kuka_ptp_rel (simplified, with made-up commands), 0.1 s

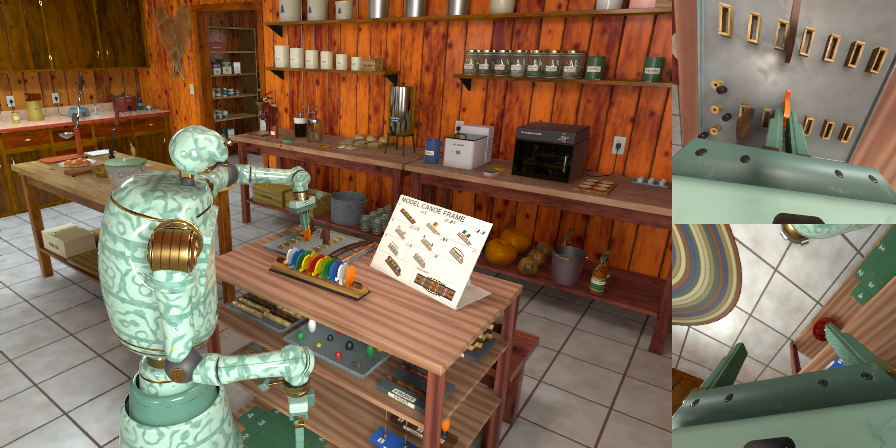R joints 6 -2 11 107 136 124 125, 372 -295 617, 0 0 -100, 0 100 0, 110. L joints 92 81 -86 79 -110 93 -80, 480 561 868, 11 -13 -99, -75 -66 0, 6. Torso joints 241. Base. Camera 307 -1350 1569, 15 93 -34, 99 -15 0

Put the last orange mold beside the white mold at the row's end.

L: PTP_REL {A1 1.01, A2 0.31, A3 0.50, A4 0.58, A5 -1.01, A6 1.90, A7 -0.32}
L: GRIP(0.0)
